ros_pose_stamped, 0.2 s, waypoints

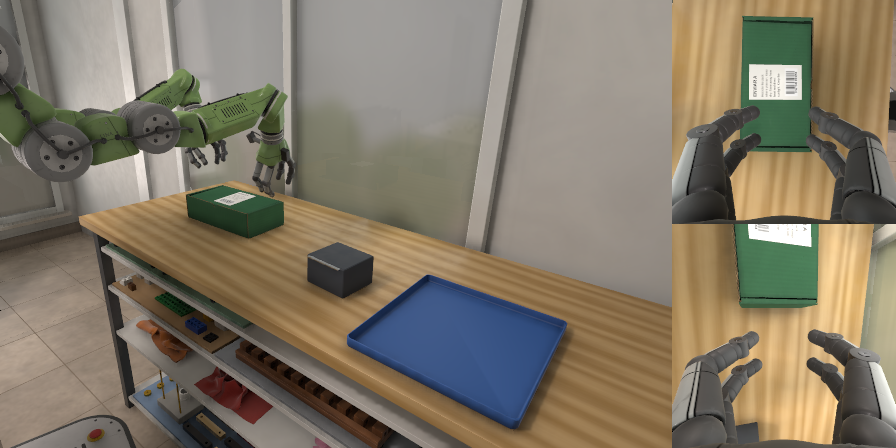R 689 -36 175, 22 31 -92, 92 26 31, 54, tips 18 -35 147, 18 35 147, -18 35 146, -18 -35 147. L 618 255 194, 11 -39 -91, -96 -27 0, 54, tips 19 35 147, 18 -35 147, -18 -36 147, -18 36 147. Base. Camera 95 -1063 508, 58 73 -36, 79 -61 3
right_pose: {position: {x: 0.6887, y: -0.0357, z: 0.1745}, orientation: {x: -0.576, y: -0.794, z: -0.196, w: 0.003}}
right_gripper: {position: 0.0542}
right_thumb: {thumb_x: 0.0181, thumb_y: -0.0353, thumb_z: 0.1467}
right_index: {index_x: 0.0184, index_y: 0.0349, index_z: 0.1469}
right_middle: {middle_x: -0.0184, middle_y: 0.0354, middle_z: 0.1464}
right_ring: {ring_x: -0.0184, ring_y: -0.0353, ring_z: 0.1466}
left_pose: {position: {x: 0.6184, y: 0.2551, z: 0.1943}, orientation: {x: 0.779, y: -0.592, z: 0.166, w: 0.123}}
left_gripper: {position: 0.0543}
left_thumb: {thumb_x: 0.0188, thumb_y: 0.0350, thumb_z: 0.1471}
left_index: {index_x: 0.0184, index_y: -0.0353, index_z: 0.1467}
left_middle: {middle_x: -0.0184, middle_y: -0.0357, middle_z: 0.1466}
left_ring: {ring_x: -0.0184, ring_y: 0.0356, ring_z: 0.1468}
base: {forward: 0.0000, left: 0.0000, turn_left: 0.000}

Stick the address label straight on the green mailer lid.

finished: true
